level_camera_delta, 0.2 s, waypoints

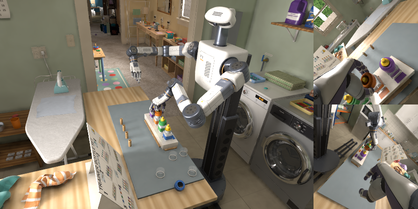R -122 639 1463, 0 100 -1, 35 -1 -94, 16, tips 15 25 124, 15 69 126, 6 43 74, -10 40 66, -22 39 59. L 33 728 1157, 1 100 -3, 98 0 18, 42, tips 15 -15 125, 24 -71 125, 6 -72 126, -10 -42 56, -22 -42 51. Base. Camera 866, 2 50 86, 100 -4 0

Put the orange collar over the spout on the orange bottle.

R500500500500500500499t500500500i500500500m500500500r500500500l500500499 L500508500500500500485t501482497i499507499m500510498r500500500l501501501
